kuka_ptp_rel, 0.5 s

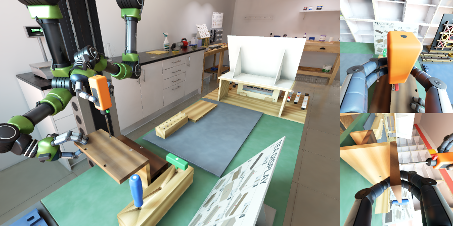R joints 61 -9 95 47 -106 -109, 367 -320 142, 60 80 1, 0 -1 100, 8, tips 0 -12 144, 12 13 146, -12 13 145. L joints -71 6 111 -29 -52 133, 412 -242 314, 91 -6 -41, -7 -100 -1, 35, tips 0 29 146, 12 -24 144, -12 -23 144. Torso joints 727. Base. Camera 932 -538 534, -55 70 -46, 79 61 -1

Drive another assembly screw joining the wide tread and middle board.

R: GRIP(0.0)
L: PTP_REL {A1 -0.04, A2 -0.88, A3 0.07, A4 -1.00, A5 1.63, A6 1.55}
L: GRIP(19.8)
